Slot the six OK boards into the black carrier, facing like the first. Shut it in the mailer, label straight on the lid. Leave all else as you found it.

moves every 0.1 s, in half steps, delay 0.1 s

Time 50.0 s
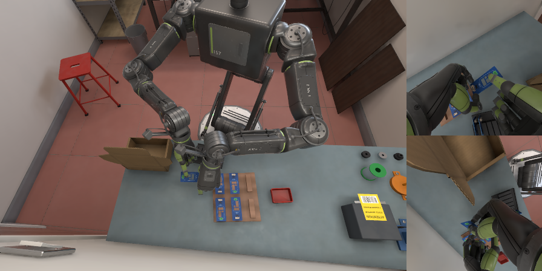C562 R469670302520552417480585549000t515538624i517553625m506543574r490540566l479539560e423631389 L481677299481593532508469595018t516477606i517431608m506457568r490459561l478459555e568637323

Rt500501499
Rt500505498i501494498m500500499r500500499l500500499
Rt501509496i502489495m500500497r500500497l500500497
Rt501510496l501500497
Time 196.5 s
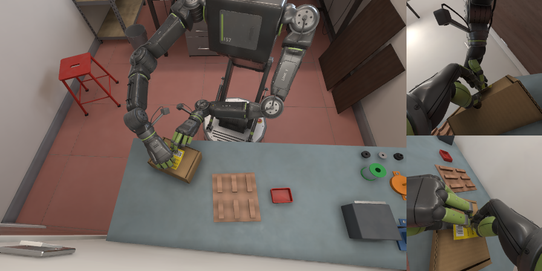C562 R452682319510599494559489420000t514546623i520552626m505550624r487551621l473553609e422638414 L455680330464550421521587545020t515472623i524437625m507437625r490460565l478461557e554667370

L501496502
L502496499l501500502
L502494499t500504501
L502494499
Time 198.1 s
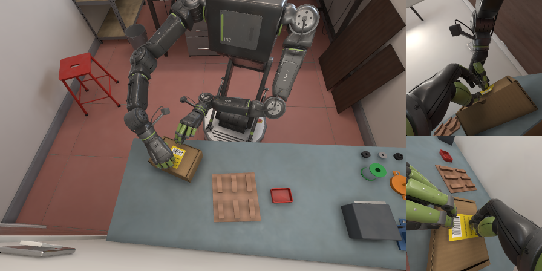C562 R452682319510599494560489420000t514546623i520552626m505550624r487551621l473553609e422638414 L458678338464550422522586545018t515470624i524437625m507437625r490460566l479461559e557670371

Rt504519491i500485494m500495498
Rt503510495i500490496m499498499
Rt501502499i499496499m499501501
Rt500497500i498499500
Rt501503499i499496499
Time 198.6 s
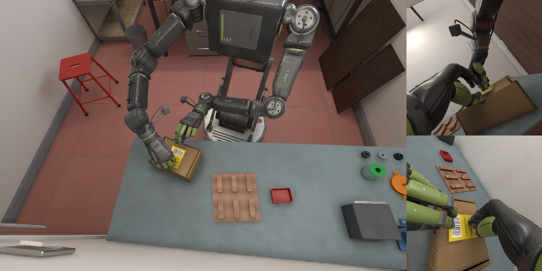C562 R452682319510599494560489420000t514545623i522552626m503550624r487551621l473553609e422638414 L458678338463550422522586545018t515470624i524437625m507437625r490460566l479461559e557670371

R500504507t502514494i499489495m500498499 L511492509t500513500i500487500m500487500e507496493
R503502515t504524489i498484493m501495498 L528482522t500514500i500486500m500486500e521498488
R511502529 L545472530
R520502547 L557466536499500498500
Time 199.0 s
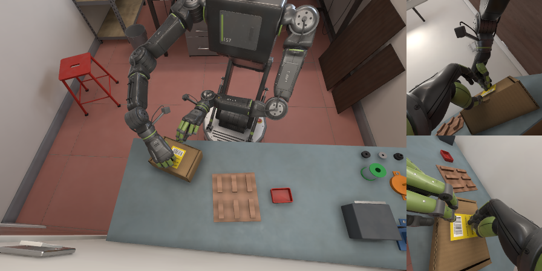C562 R453682321510599494559489420000t514548622i524549625m504550624r487551621l473553609e421638415 L462676341463550422522586545041t515481624i524425625m507425625r490460566l479461559e559669370

R519504555m501494497 L562460530
R513504554 L563456517
R496502537i495488494 L565456506e552486481
R478502510 L567456502e554480479
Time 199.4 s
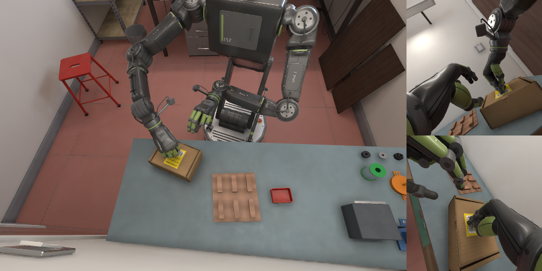C562 R456682331510599494560489420000t514549621i524548625m504551624r487551621l473553609e415640424 L475667346464550422522586545045t515483624i524423625m507423625r490460566l479461559e569670368

R470500485t503516493i496489495 L563456500
R472500463t502507496i498494497m500497499 L556462500
R477500453t501498500i499498500m499500501 L540474501
R482500449t500494500i499500500m499501501 L518486502
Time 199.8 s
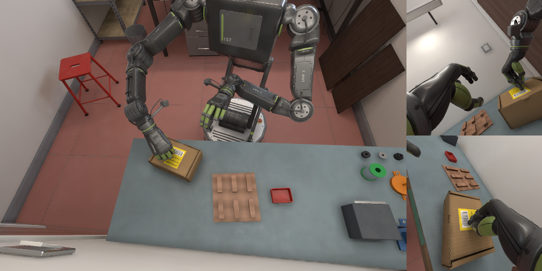C562 R450682326510599494559489420000t514549621i523550625m504550624r487551621l473553609e416640422 L488659346464551422522586545045t515483624i524423625m507423625r490460566l479461559e581666364

R502500457
R528500466
R543500485i501500500m499503502e516494481 L501498502
R544502503
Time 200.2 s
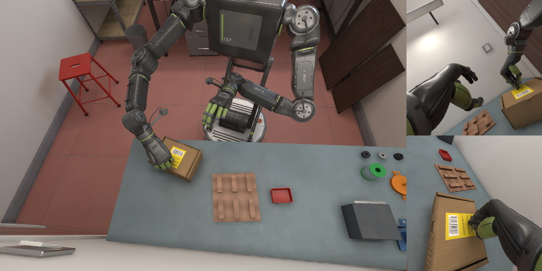C562 R452682318510599495559489420000t513545621i522550625m503549624r487551621l473553609e423638413 L489658346464551422522586545045t515483624i524423625m507423625r490460566l479461559e582666364

R539502524
R531502544t500498501
R522502553
R521500551m500502501
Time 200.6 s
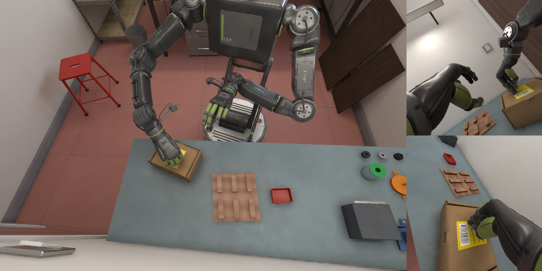C562 R459682324510599494559489420000t513544621i523550626m503551625r487551621l473553609e420639416 L489658346464550422522586545045t515483624i524423625m507423625r490460566l479461559e582666364

R517492539
R509478520
R503474505t501499500i499500500
hold
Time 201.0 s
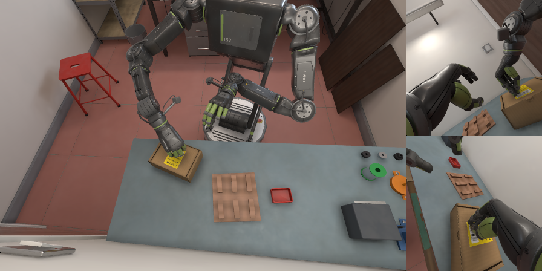C562 R462679330510599494559490420000t513544621i523550626m503552626r487551621l473553609e416639422 L489658346464550422522586545045t515483624i524423625m507423625r490460566l479461559e582666364

Rm500499500
Ri500499500m501499500
Rt501500501
hold
Rm500499499
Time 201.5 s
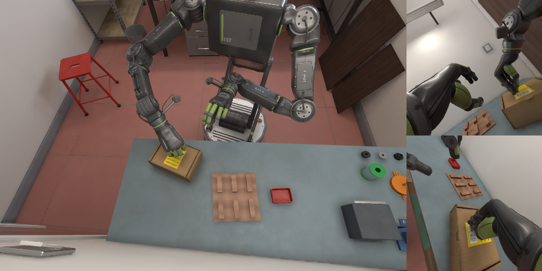C562 R462678330510599495559490420000t513543622i523550626m504552626r487551621l473553609e416638422 L489658346464550422522586545045t515483624i524423625m507423625r490460566l479461559e582666364

Ri499499500
hold
R497488507499498498500t501498500i499501500m500501500r500502500l499502500
R489470512t501489501i501511502m500509500r500510501l498510501
R477456523496500498500t501479502i502519502m499517501r500517501l499518501
R469446539491500497500t501478501i500521500m501519500r500520500l500518500e465482544
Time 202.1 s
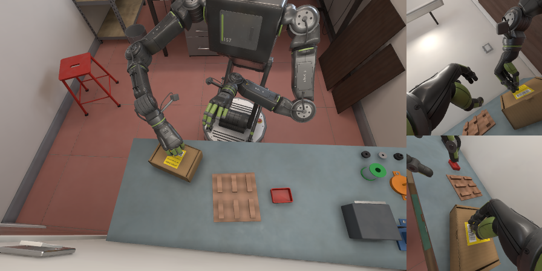C562 R461676331511599494560489421000t514540622i522553626m503554625r487555622l472556609e415637423 L489658346464550422522586545045t515483624i524423625m507423625r490460566l479461559e582666364

R460444555487500495500m501514500e455482568
R454448566483498493500t500494500i498507498l501507499
R451456573481498491500t501499501
R452456575480500492500
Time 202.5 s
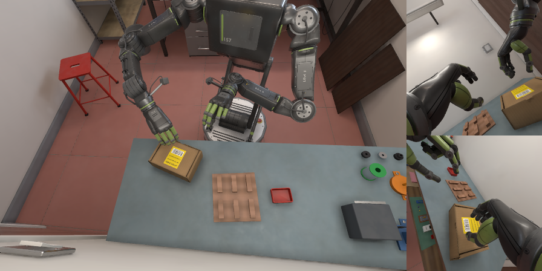C562 R452665342515598484560479423040t515519624i522574626m504574626r487574622l472574609e406634438 L489658346464550422522586545045t515483624i524423625m507423625r490460566l479461559e582666364

R454456571480500492500
R458460566483500493500
R467468550487500495500
R482480530492500496500
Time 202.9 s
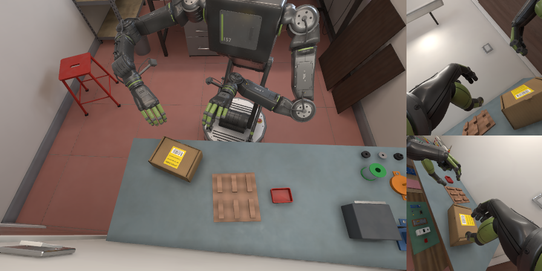C562 R442655357520593470558464427040t515519625i521575625m504574626r487575622l472576609e400632460 L489658346464550422522586545045t515483624i524423625m507423625r490460566l479461559e582666364

R495490513
R501496504
hold
hold
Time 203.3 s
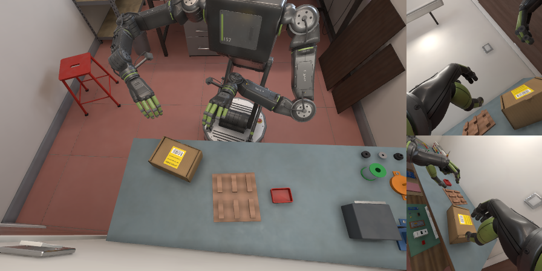C562 R439653361522592466557460428040t515519625i521575625m504574626r487575622l472577609e399631466 L489658346464550422522586545045t515483624i524423625m507423625r490460566l479461559e582666364

hold
hold
R503498500
hold
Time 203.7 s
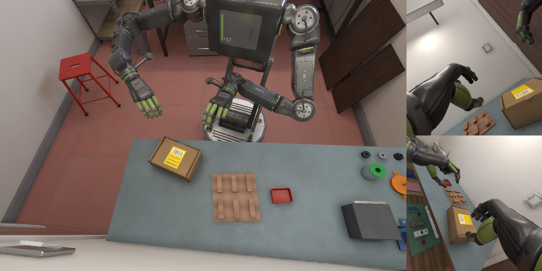C562 R439653361522592467557460428040t515519625i521575625m504574626r487575622l472577609e399631466 L489658346464550422522586545045t515483624i524423625m507423625r490460566l479461559e582666364

hold
hold
hold
hold
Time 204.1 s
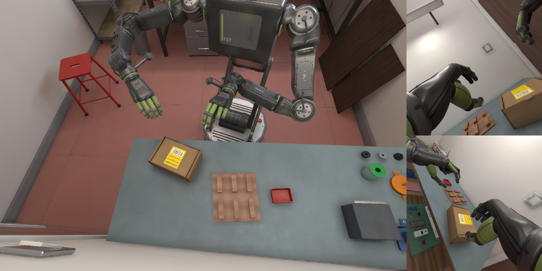C562 R439653361522592467557460428040t515519625i521575625m504574626r487575622l472577609e399631466 L489658346464550422522586545045t515483624i524423625m507423625r490460566l479461559e582666364

done
